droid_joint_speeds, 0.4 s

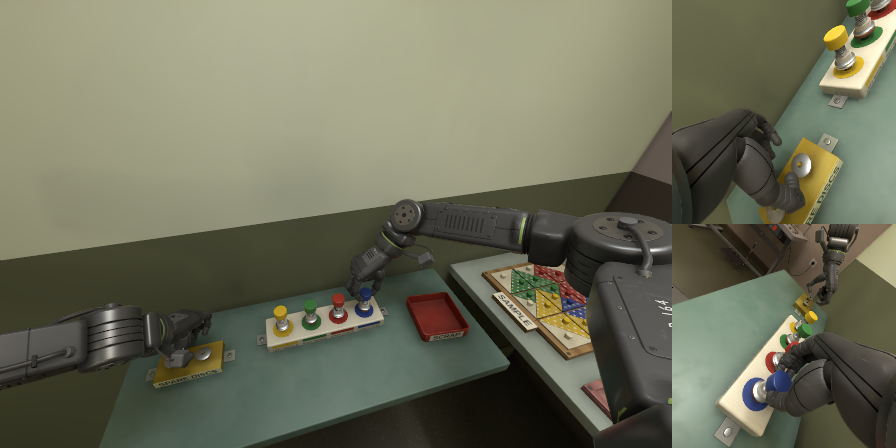R joints 94 51 -108 87 128 -59 -71, 517 -201 847, 0 -2 -100, -4 100 -2, 21, tips 14 24 104, 20 57 105, 5 57 105, -9 35 47, -18 35 43. L joints 103 51 -125 118 48 -41 65, 502 160 817, 0 0 -100, -92 40 0, 24, tips 13 -14 91, 13 -65 92, 5 -37 63, -8 -34 56, -18 -32 50. Torso joints 631. Base. Camera 138 -24 1319, 80 -22 -56, -27 -96 0

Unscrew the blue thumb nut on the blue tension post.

[-0.04, -0.09, 0.06, -0.13, 0.02, -0.23, -0.27, 0.72, 0.003, -0.037, 0.010, 0.003, 0.024, 0.005, 0.000, 0.020, 0.006, 0.000, 0.000, 0.000, 0.000, 0.000, 0.000, 0.00, 0.01, 0.00, 0.01, -0.01, 0.00, 0.00, 0.71, 0.000, 0.000, 0.000, 0.000, 0.000, 0.000, 0.000, 0.000, 0.000, 0.000, 0.000, 0.000, 0.000, 0.000, 0.000, 0.000, 0.000, 0.000, 0.000]
